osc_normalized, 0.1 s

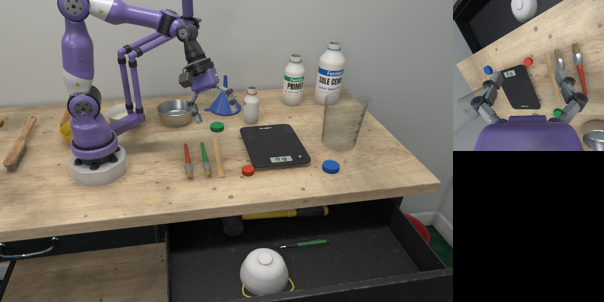R 283 165 1080, 44 -6 -90, -83 -40 -38, 82. Camera 767 -465 1513, -49 67 -55, 81 59 0

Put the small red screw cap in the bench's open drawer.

[0.027, 0.014, -0.029, 0.112, -0.004, -0.170, -1.00]
